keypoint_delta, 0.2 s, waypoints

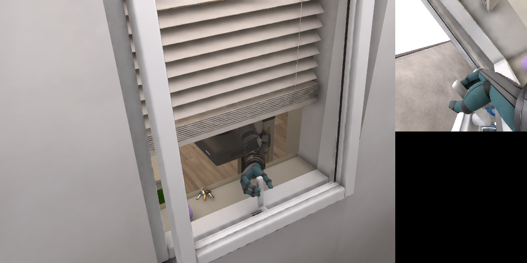R 137 624 725, 44 0 -90, -90 0 -44, 28, tips 13 19 105, 18 58 105, 4 60 105. Camera 1724, -4 51 86, 100 8 0

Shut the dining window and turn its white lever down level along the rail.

R500500500493500497507500503t499504500i500495500m500496500
